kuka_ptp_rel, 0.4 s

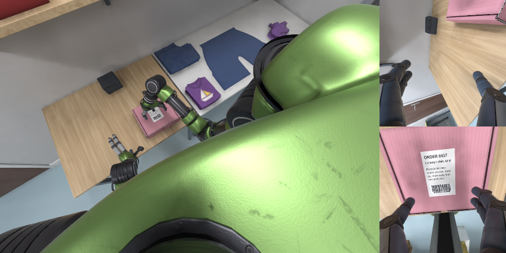R joints -17 5 112 38 -100 120, 458 -36 922, 0 -1 -100, -2 -100 1, 111, tips 0 -65 146, 12 63 147, -12 63 147. L joints -21 -40 145 -11 -84 28, 365 197 971, 88 12 -45, -45 -7 -89, 121, tips 0 70 146, 12 -69 147, -12 -68 147. Torso joints 653. Base. Camera 75 -29 1630, 26 -18 -95, -56 -83 0

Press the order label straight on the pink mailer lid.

R: PTP_REL {A1 1.43, A2 0.29, A3 3.46, A4 1.00, A5 -3.70, A6 1.39}
R: GRIP(126.1)
R: SET_thumb({thumb_x 0.0, thumb_y -1.0, thumb_z 0.1})
R: SET_index({index_x 0.0, index_y 0.2, index_z 0.2})
R: SET_middle({middle_x 0.0, middle_y 0.2, middle_z 0.2})
L: GRIP(126.1)
L: SET_thumb({thumb_x 0.0, thumb_y 3.4, thumb_z -1.7})
L: SET_index({index_x 0.0, index_y -2.6, index_z -0.5})
L: SET_middle({middle_x 0.0, middle_y -4.8, middle_z -1.8})
